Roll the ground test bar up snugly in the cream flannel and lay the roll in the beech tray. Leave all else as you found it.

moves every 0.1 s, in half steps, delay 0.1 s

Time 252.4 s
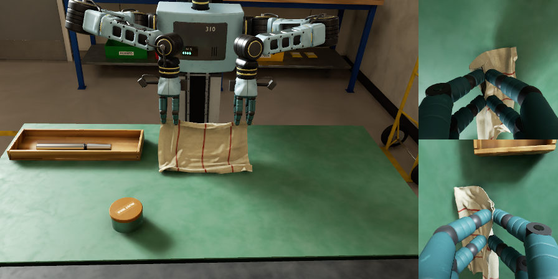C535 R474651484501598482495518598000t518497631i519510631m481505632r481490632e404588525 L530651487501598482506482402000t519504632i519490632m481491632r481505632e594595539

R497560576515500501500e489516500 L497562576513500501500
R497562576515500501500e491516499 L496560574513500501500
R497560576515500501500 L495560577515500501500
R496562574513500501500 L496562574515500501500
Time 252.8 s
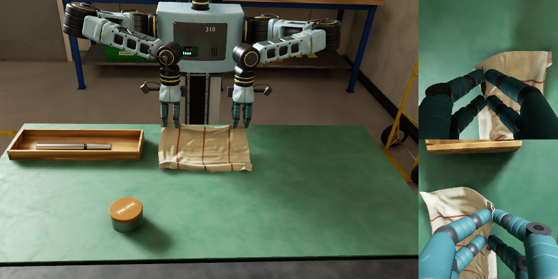C535 R473661496500600490495510599000t518497631i519510631m481505632r481490632e402591525 L530661499500599490506490401000t519504632i519490632m481491632r481505632e597599540

R495558570513500500500 L495560570515500499500
R495554566513500500500 L497554565513500500500e504516500
R495544555 L497544555
R497534542 L498534541
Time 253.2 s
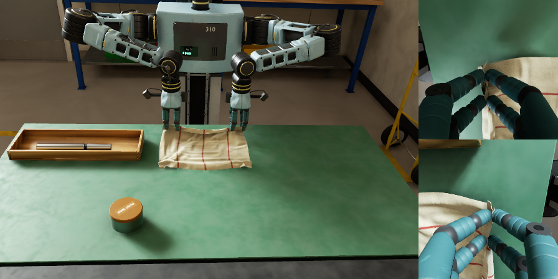C535 R473671508500600497495503600000t518497631i519510631m481505632r481490632e401595524 L529672511500600497506497400000t519504632i519490632m481491632r481505632e598602541

R499526532 L497526533503500501500
R499522526 L499522526
R498516518 L498514518
hold
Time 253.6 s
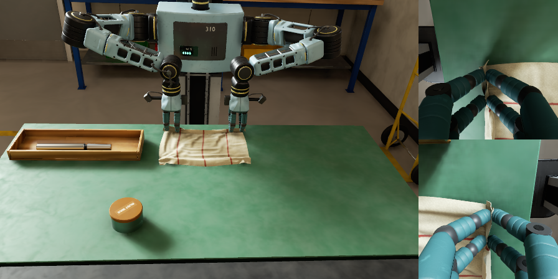C535 R472677514500600499495501600000t518496631i519510631m481505632r481490632e400597524 L529677517500600500506500400000t519504632i519490632m481491632r481505632e599604541

R500502504 L500502504
hold
hold
hold
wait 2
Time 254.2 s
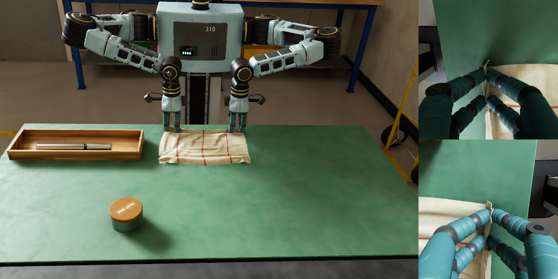C535 R472678515500600500495500600000t519497631i519510631m481505632r481490632e400598524 L529678518500600500506500400000t519504632i519490632m481491632r481505632e599604541

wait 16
Rt500529479i500457466m500460464r500544464 Lt500470477i500544464m500544463r500457461
Rt500513490i500473482m500476482r500528481 Lt500484488i500529481m500529480r500473479
R500500504t500489499i500502497m500506497r500498496 L500500504t500507497i500502496m500501495r500501495
Rt500476500i500518500m500522500r500482499 Lt500518500i500487500m500486499r500517499
Rt500475501i500522501m500525500r500479500 Lt500519500i500483500m500483500r500519499
Ri500519501m500521501 Lr500518501
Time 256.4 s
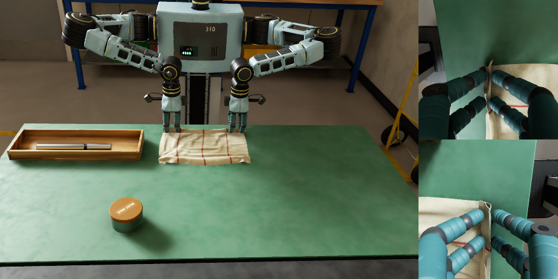C535 R472678515500600500495500600019t519482631i519516630m481515630r481484630e400598524 L529678518500600500506500400012t519515630i519487630m481487630r481512630e599605541

Rt500494500i500508500m500509500r500492500 Lt500505500i500493500m500493500r500508500
Rt499500500m500502500r500498500 Lm500499500r500502500
Rt500502500i500499500m500499500 Lr500499500
R500498504 L500498504t500499500
hold
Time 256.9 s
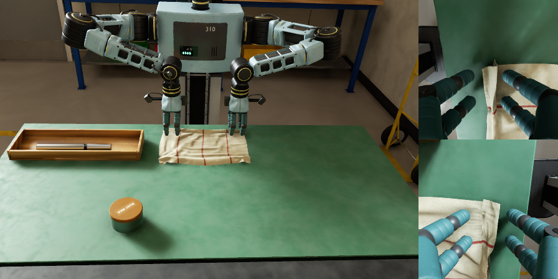C535 R472678515500600500495500600041t518472631i519529631m481529631r481472631e400598524 L529678518500600500506500400031t519524631i519476631m481477631r481524631e599605541

R498498507 L498498507
R498492507 L498496507
R498476507 L498486507
R498456505 L500474504
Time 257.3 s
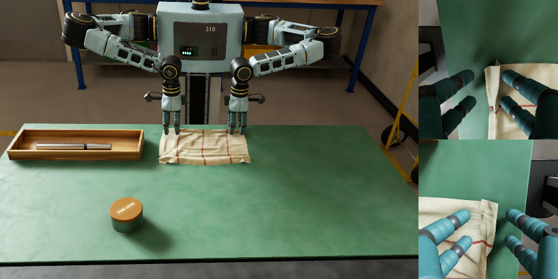C535 R472677516500600500495500600040t519472631i519528631m481528631r481472631e400598524 L529678519500600500506500400031t519523631i519476631m481477631r481523631e599604541

R494442502e490472514 L500464504
R483438494 L500460500
R458442479498498501500 L500458494
R431448464496498500500 L500460483
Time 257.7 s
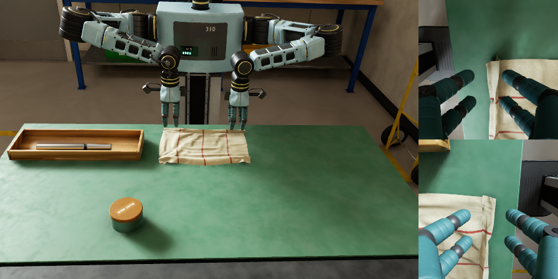C535 R471668516500600499495501600040t519472631i519528631m481528631r481472631e398594526 L529672519500600500506500400031t519523631i519476631m481477631r481523631e600603542

R406452450494498500500 L501466468
R389458444492500501500 L501470451
R379466439492500501500e424516576 L501474435
R374476438492500501500e427522579 L502476426
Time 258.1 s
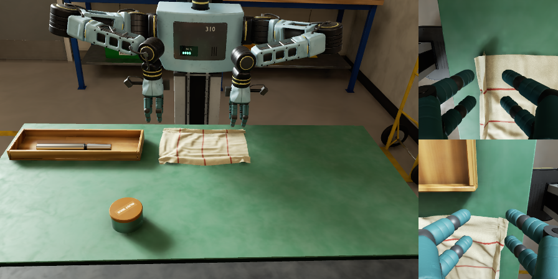C535 R456661507501600496494504600040t519472631i519528631m481528631r481472631e386594535 L529666513500600500506500400031t519523631i519476631m481477631r481523631e599601542

R371488442492500501500e435528578 L504478419
R368498445490500502500e445534574 L502478416
R367504448490500502500 L504478415
R367508448490500502500 L502476416
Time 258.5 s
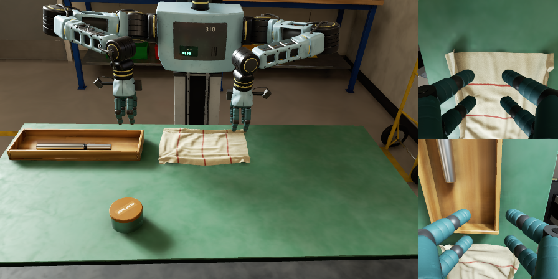C535 R435659497502600491494509599040t519472631i519528631m481528631r481472631e375599548 L529663500500600501506501400031t519523631i519476631m481477631r481523631e596600539

R367512448490498502500 L503478418
R367514448491498504500 L503478422
R370512451491500504500 L504482432
R383510456493500503500 L504484443
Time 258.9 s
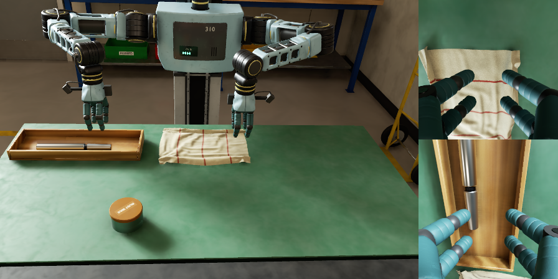C535 R413660488502599486493514599040t519472631i519528631m481528631r481472631e369605558 L529659486500600501506501400031t519523631i519476631m481477631r481523631e590599534

R406508465493500503500 L503488458e475494486
R433506476494500502500 L504490471e481492490
R465502486
R485500495
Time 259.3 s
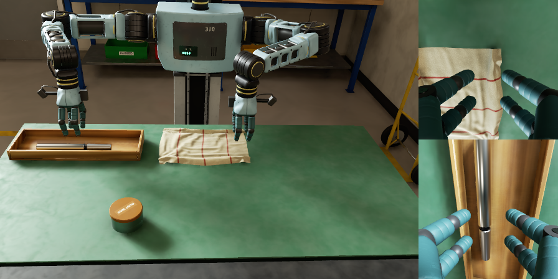C535 R398662482502599483493517598040t519472631i519528631m481528631r481472631e368607562 L530657479500600500506500400031t519523631i519476631m481477631r481523631e586599532

hold
hold
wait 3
R503498503
hold
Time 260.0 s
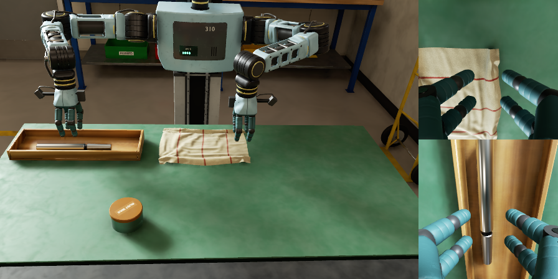C535 R397662482501599483493517598040t519472631i519528631m481528631r481472631e368607562 L530657478500600500506500400031t519523631i519476631m481477631r481523631e586598532

hold
R503498501
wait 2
R501516497496500500500t500501500i500499500m500499500r500501500
R500534494494500500500t500503499i500495499m500495499r500505499
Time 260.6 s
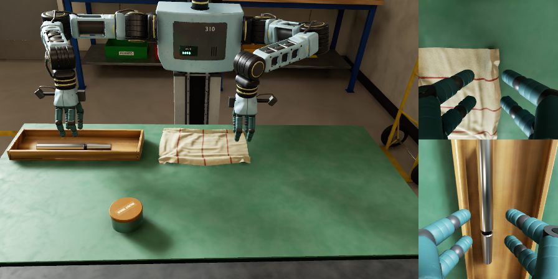C535 R397662481501598483493517598040t519472631i519528631m481528631r481472631e368607562 L530657478500600500506500400031t519523631i519476631m481477631r481523631e586598532

R500546494494500500500t499500500i500500501m500499500r500500501
R500546494496500500500t500504499i500494499m500494499r500506499
R501542497t500499501i500502501m500501501r500499501
R500536500r500499500
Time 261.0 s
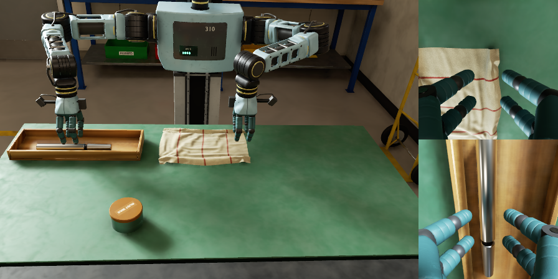C535 R397669480501598480493520598034t518475630i519525631m481525630r481475631e368608562 L530657478500600500506500400031t519523631i519476631m481477631r481523631e586598532

R501530502
R501524502
R501516504504500500500m500501500
R501510504511500502500
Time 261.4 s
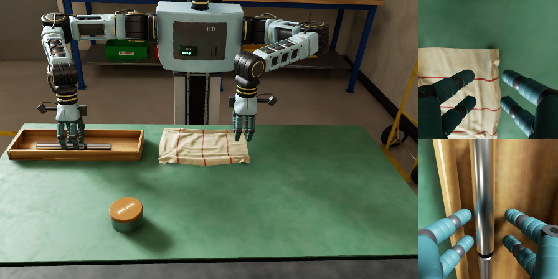C535 R397675480502598480493520598038t519473631i519527631m481527631r481473631e368609562 L530657478500600500506500400031t519523631i519476631m481477631r481523631e586598532

R502506506522500502500e516482462
R503506507529500502500
R501504508529500502500
R501504508522500502500i500501500
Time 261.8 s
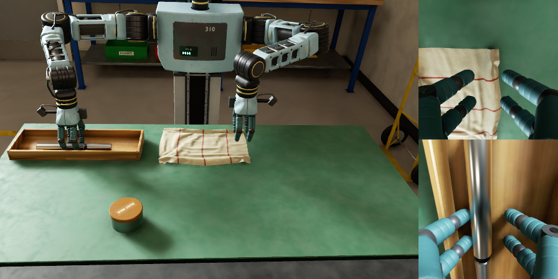C535 R397676480501600492493508599038t519472632i519526631m481527631r481472631e369607557 L530657478500600500506500400031t519523631i519476631m481477631r481523631e586598532

R501502508513500501500t500501499
Rt500502499r500502500
hold
hold
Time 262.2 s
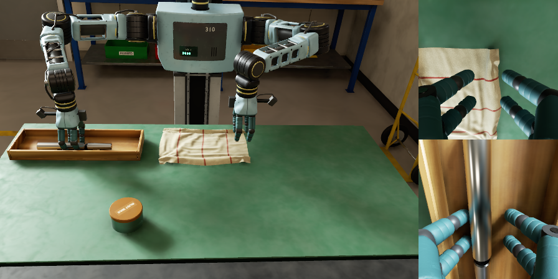C535 R397677481500600500493500600039t519472631i519527631m481527631r481472631e371606553 L530657478500600500506500400031t519523631i519476631m481477631r481523631e586598532

R501498502t500502500r500502500
R501498502500500500500r500502500
hold
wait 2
Rt500505500i500495500m500495500r500505500
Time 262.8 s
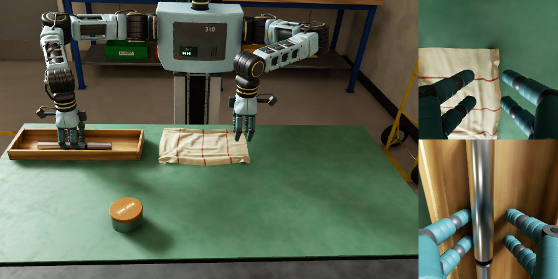C535 R397677481500600500493500600037t519474631i519527631m481527631r481474631e372606553 L530657478500600500506500400031t519523631i519476631m481477631r481523631e586598532

hold
Rt500499500i500495500m500495500r500501500
Rt500498500i500495500m500495500r500499500
Ri500495500m500495500
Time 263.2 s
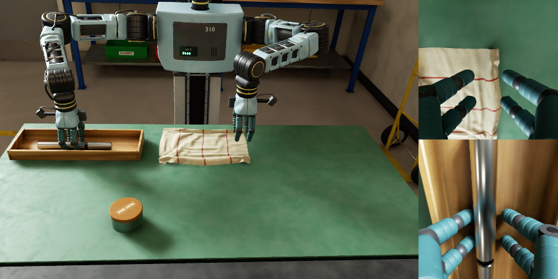C535 R397677481500600500493500600031t519476631i519522631m481522631r481476631e372606553 L530657478500600500506500400031t519523631i519476631m481477631r481523631e586598532

Ri500495500m500495500
Ri500495500m500495500
Ri500495500m500495500
Ri500495500m500495500
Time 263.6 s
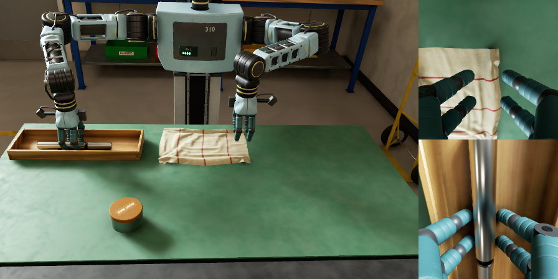C535 R397677481500600500493500600026t519474631i519517631m481517631r481475631e371606553 L530657478500600500506500400031t519523631i519476631m481477631r481523631e586598532

Ri500495500m500495500
Rt500507498i500490496m500490496r500511497
Rt500520493i500473485m500473485r500530488
Rt500530486i500461471m500461471r500544474
Rt500531485i500459467m500458467r500546471
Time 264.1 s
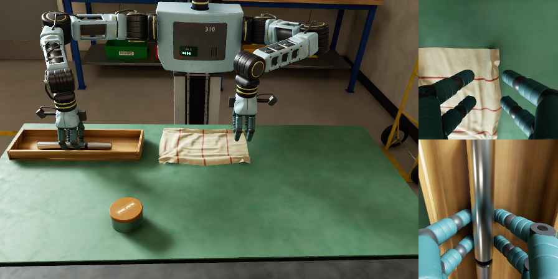C535 R397677482500600500493500600020t519476630i519513631m481512631r481476631e372606553 L530657478500600500506500400031t519523631i519476631m481477631r481523631e586598532

Rm500459467
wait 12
R503494503
hold
hold
R501474504
R501454504
R505424502
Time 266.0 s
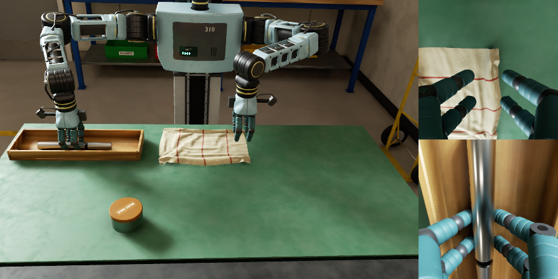C535 R397676482500600500493500600018t519478630i519512630m481512630r481477631e371606553 L530657478500600500506500400031t519523631i519476631m481477631r481523631e586598532

R514406503
R548414509
R585436515e514472480
R619464521
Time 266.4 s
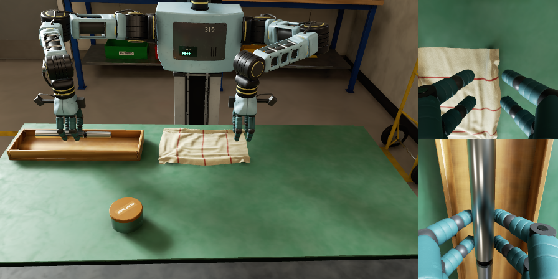C535 R398664482500600500493500600018t519478630i519512630m481512630r481477631e371604554 L530657478500600500506500400031t519523631i519476631m481477631r481523631e586598532

R638482525500502500500
R645492528
R648496530
R650498529e554472433
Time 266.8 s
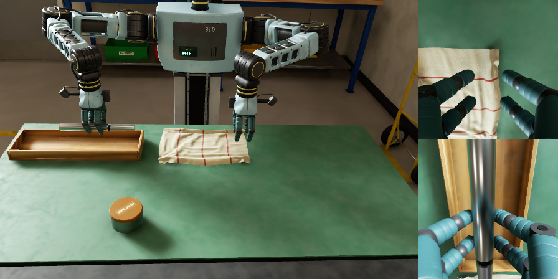C535 R419661485499600500493500600018t519478630i519512630m481512630r481477631e375600548 L530657478500600500506500400031t519523631i519476631m481477631r481523631e586598532

R650498529e565468428
R650496529e573468428
R650496529e583476426
R651496526e592480427
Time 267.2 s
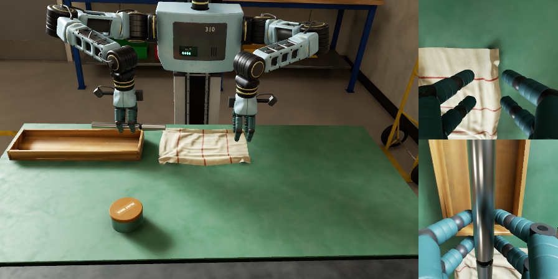C535 R443661489499600500494500600018t519478630i519512630m481512630r481477631e384595537 L530657478500600500506500400031t519523631i519476631m481477631r481523631e586598532

R649498527501502497500e600484430
R643500523e603486438
R636504519e604490446
R628508516e604498452
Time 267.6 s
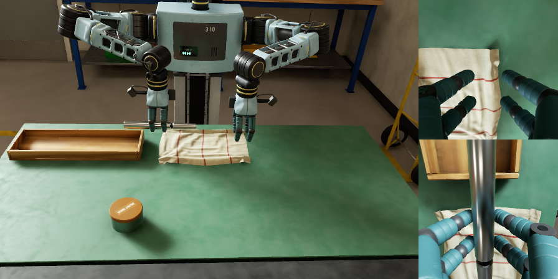C535 R467661493499600500494500600018t519478630i519512630m481512630r481477631e399592526 L530657478500600500506500400031t519523631i519476631m481477631r481523631e586598532

R624512511e604506459
R619514511e606512464
R612518509e603514472
R588532507e584520479
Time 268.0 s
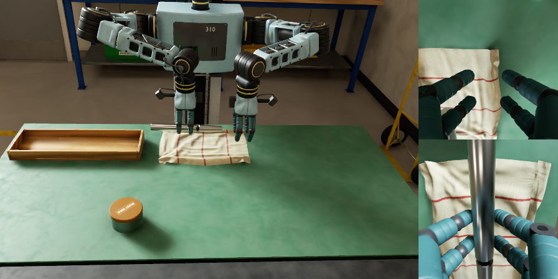C535 R487664495499600501495499600018t519478630i519512630m481512630r481477631e417592519 L530657478500600500506500400031t519523631i519476631m481477631r481523631e586598532

R560548505e558530484
R529554504e534530489
R510550503e521526492
R501540502
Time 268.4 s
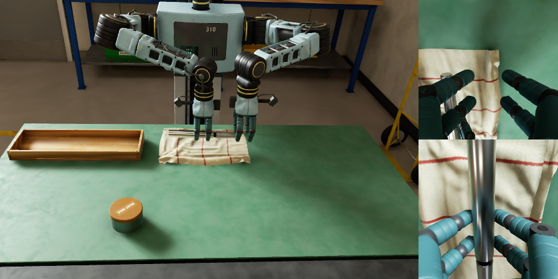C535 R499671496499600501494499600018t519478630i519512630m481512630r481478631e428596516 L530657478500600500506500400031t519523631i519476631m481477631r481523631e586598532

R499532503
hold
hold
R499498503
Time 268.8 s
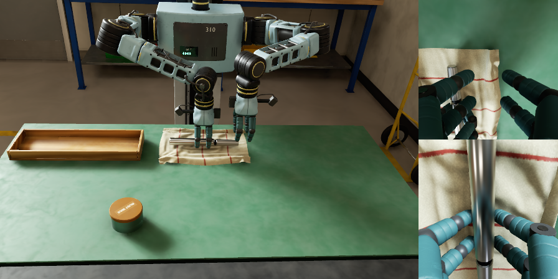C535 R500678496500600501495499600018t519478630i519512630m481512630r481477631e429599515 L530657478500600500506500400031t519523631i519476631m481477631r481523631e586598532

hold
hold
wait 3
R496494501
R496496501498500501500
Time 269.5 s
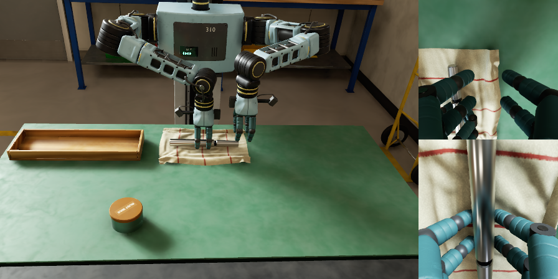C535 R500678496500600501495499600018t519478630i519512630m481512630r481477631e429599515 L530657478500600500506500400031t519523631i519476631m481477631r481523631e586598532

hold
hold
R499494503
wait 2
R498496507
R497496510
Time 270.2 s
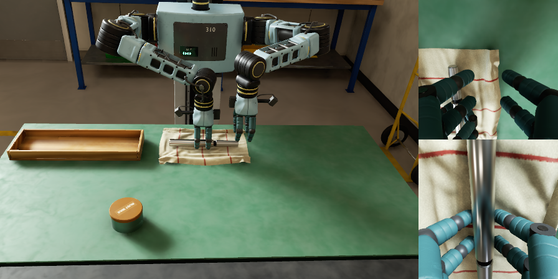C535 R499679496500600500495500600018t519478630i519512630m481512630r481478631e429599515 L530657478500600500506500400031t519523631i519476631m481477631r481523631e586598532

R497496510
hold
hold
hold
